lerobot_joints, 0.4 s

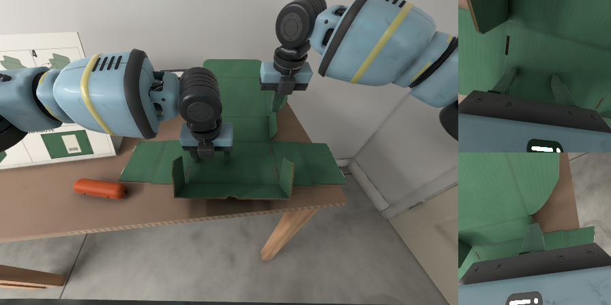R joints 131 21 -89 72 90 -91 50, 640 -126 93, 16 0 -99, 0 -100 0, 0. L joints 130 22 -96 104 86 -83 82, 508 52 16, 18 0 -98, 0 -100 0, 70. Torso joints 332. Base. Camera 215 1 370, 66 1 -75, 1 -100 0
{"right_j1.pos": 131.3, "right_j2.pos": 21.2, "right_j3.pos": -88.7, "right_j4.pos": 71.6, "right_j5.pos": 89.8, "right_j6.pos": -91.1, "right_j7.pos": 50.3, "right_grip.pos": 0, "left_j1.pos": 129.7, "left_j2.pos": 22.3, "left_j3.pos": -96.2, "left_j4.pos": 103.6, "left_j5.pos": 86.0, "left_j6.pos": -83.5, "left_j7.pos": 81.5, "left_grip.pos": 64, "t1.pos": 332.0, "forward.pos": 0.0, "left.pos": 0.0, "turn_left.pos": 0.0}

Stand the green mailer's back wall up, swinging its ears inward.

{"right_j1.pos": 132.6, "right_j2.pos": 30.2, "right_j3.pos": -87.9, "right_j4.pos": 95.4, "right_j5.pos": 84.5, "right_j6.pos": -89.1, "right_j7.pos": 64.8, "right_grip.pos": 0, "left_j1.pos": 128.4, "left_j2.pos": 22.2, "left_j3.pos": -97.2, "left_j4.pos": 103.3, "left_j5.pos": 84.9, "left_j6.pos": -82.3, "left_j7.pos": 81.8, "left_grip.pos": 64, "t1.pos": 331.4, "forward.pos": 0.0, "left.pos": -0.1, "turn_left.pos": 0.0}
